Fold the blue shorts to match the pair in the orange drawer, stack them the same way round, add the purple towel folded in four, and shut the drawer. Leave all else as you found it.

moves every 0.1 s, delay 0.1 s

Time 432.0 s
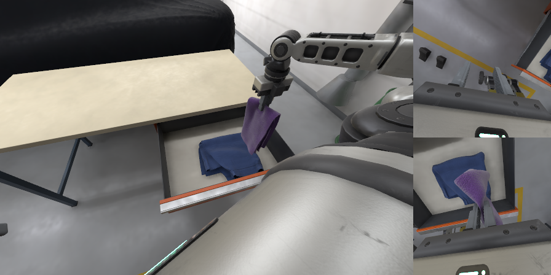C552 R555596360503600501596497527009e604528309 L398581254486597522585500552050e384524173 E464552

R516535511501501498500
R515535509501501497500
R511529506
R506522503501500498500
R499517500501500497500
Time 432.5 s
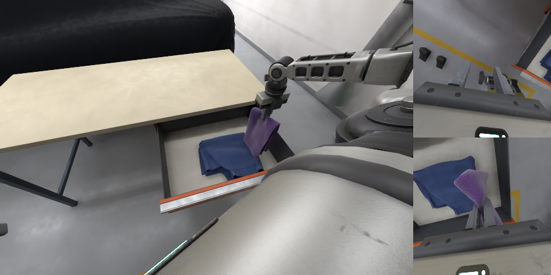C552 R564614365507600501596493527009e601531312 L398581254486597522585500552050e384524173 E464552

R492515498501500497500
R487512496501500497500
R484510495501501497500
R483509495501501497500
R483509495501500497500
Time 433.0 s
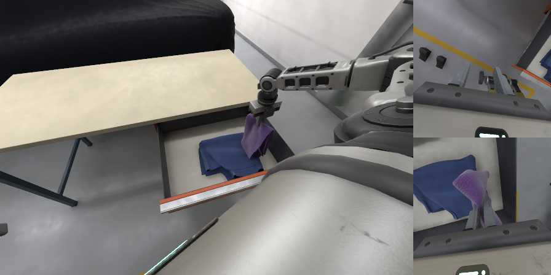C552 R559622364512599503596488527009e598535316 L398581254486597522585500552050e384524173 E464552

R483509495501500496500
R484509495501500496500
R484509496501500496500e489506509
R484509496501500496500
R483509496502500497500
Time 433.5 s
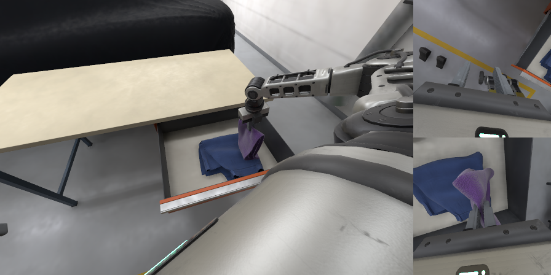C552 R550627361518598505595482527009e592540321 L398581254486597522585500552050e384524173 E465552

R484511495501500497500
R485512495501500496500
R486512496501500496500
R486512496501500496500
R487512497501500497500
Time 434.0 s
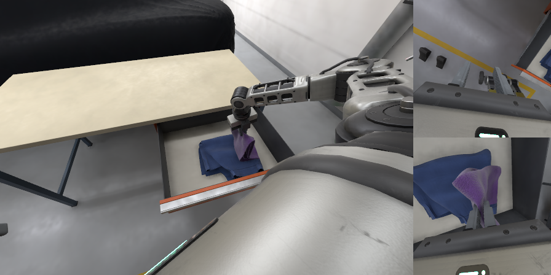C552 R541633359524597507593475526009e585546325 L398581254486597522585500552050e384524173 E464552

R492508498501500498500
hold
hold
hold
hold
hold
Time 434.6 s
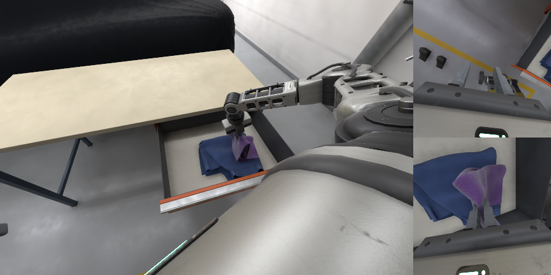C552 R538636358526596508593473526009e581549327 L398581254486597522585500552050e384524173 E465552

hold
R496501499500500499500
R492502498500500498500
R487503496501500497500
R485504495501500497500
R484506495501500497500
R484507495501500497500
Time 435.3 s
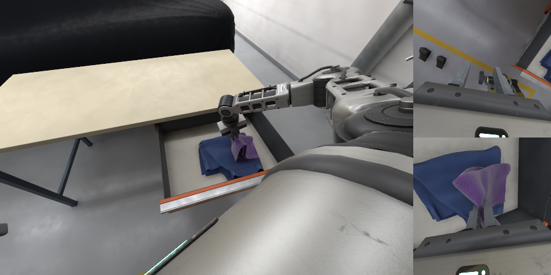C552 R533638357529595508592470526009e576552328 L398581254486597522585500552050e384524173 E464552

R483508495501500497500
R484509495501500497500
R485510495501500497500
R486510496501500497500
R487511497501500496500
